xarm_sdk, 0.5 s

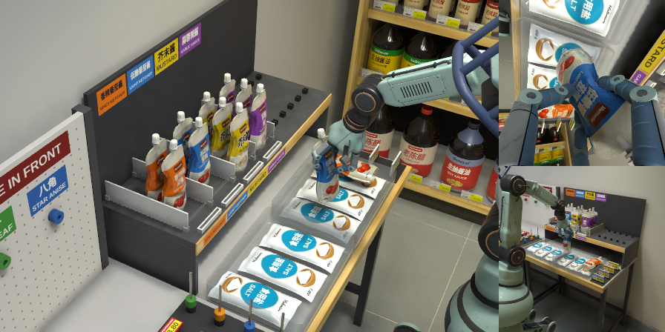R 416 -45 207, 31 -7 -95, 93 -21 31, 40, tips 0 -19 145, 32 15 147, -27 13 147. Base. Camera 9 1290 1214, 34 -72 -60, -89 -46 4
arm.set_servo_cartesian([415.9, -44.7, 206.9, 161.7, 0.3, 77.4])
arm.set_gripper_position(241)
arm.move_thumb(0.0, -19.3, 145.3)
arm.move_index(31.6, 15.4, 146.8)
arm.move_middle(-27.4, 12.6, 146.9)
base.move(0.0, 0.0, 0.0)

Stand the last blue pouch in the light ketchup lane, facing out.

arm.set_servo_cartesian([462.5, 46.0, 278.3, 156.1, 0.3, 82.5])
arm.set_gripper_position(149)
arm.move_thumb(0.0, -17.8, 145.1)
arm.move_index(24.4, 14.2, 145.0)
arm.move_middle(-19.1, 11.0, 144.4)
base.move(0.0, -0.1, 0.0)
